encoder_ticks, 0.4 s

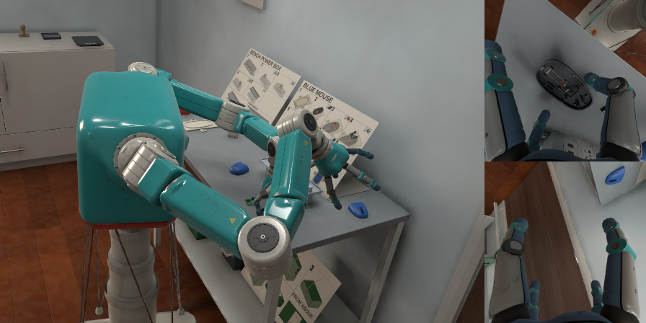R joints 57 67 -24 125 53 -94 33, 523 -313 270, 77 -5 -64, 60 38 70, 126, tips 0 -73 123, 72 0 123, 0 72 123, -72 0 123. L joints 81 -1 -62 68 69 -98 81, 414 -106 41, 1 1 -100, -100 -3 -1, 74, tips 0 44 123, 97 0 108, 0 -44 123, -97 0 108. Torso joints 394. Base. Camera -5 -1124 795, 25 84 -48, 97 -24 10
2697,2810,1777,3468,2649,976,2424,126,0,-73,123,72,0,123,0,72,123,-72,0,123,2971,2035,1346,2820,2830,937,2973,74,0,44,123,97,0,108,0,-44,123,-97,0,108,394,0,0,2048

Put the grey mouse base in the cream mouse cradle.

2696,2810,1777,3469,2650,976,2423,126,0,-73,123,72,0,123,0,72,123,-72,0,123,2970,2034,1338,2813,2833,945,2973,75,0,44,124,96,0,108,0,-44,123,-96,0,108,394,0,0,2048
